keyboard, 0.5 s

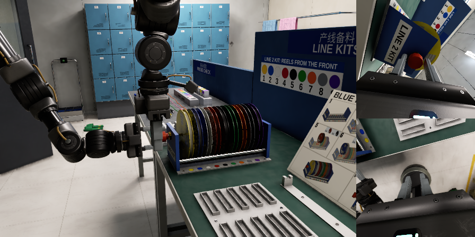R -58 236 609, -1 100 0, 24 0 -97, 24. L -62 313 867, 97 0 25, -8 -95 31, 45. Base. Camera 413, -1 28 96, 100 3 0

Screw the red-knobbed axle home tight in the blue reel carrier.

L> a1 k57 l14
